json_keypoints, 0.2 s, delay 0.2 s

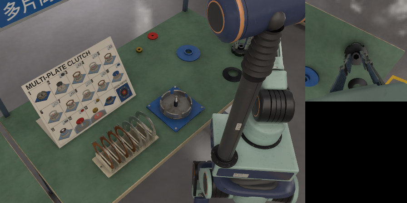R 678 -37 46, -1 1 -100, -6 -100 -1, 31. Base. Camera -616 339 1130, 63 4 -78, 7 -100 0
{"arm": {"points": [679.7, -37.7, 165.7, 679.9, -11.1, 45.9, 676.8, -62.2, 45.5]}, "base": [0.0, 0.0, 0.000]}

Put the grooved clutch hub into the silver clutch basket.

{"arm": {"points": [677.0, -35.8, 177.7, 676.8, -15.2, 57.8, 674.6, -54.4, 57.5]}}
